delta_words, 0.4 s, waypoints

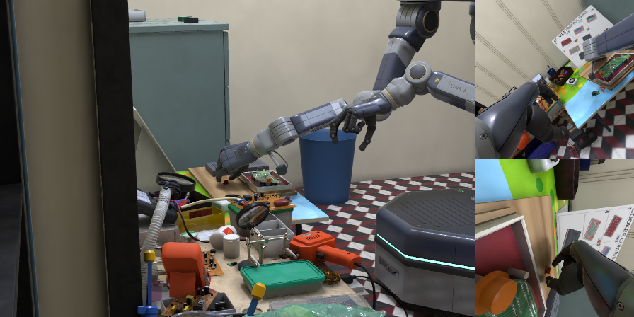R -44 552 2131, -32 68 66, -90 0 -44, 13, tips 15 28 124, 15 67 125, 7 44 69, -10 41 63, -22 40 56. L 278 395 1870, -31 95 0, 95 31 2, 57, tips 15 -10 124, 23 -83 125, 6 -83 125, -10 -41 66, -21 -39 59. Base. Camera 903, 0 23 97, 100 2 0

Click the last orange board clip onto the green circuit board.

R up 7 open 1t500499500i500501500m499500504r500500503l500500502 L right 0 open 1t500500500i500500500m500500500r500500500l500500500 B500500500
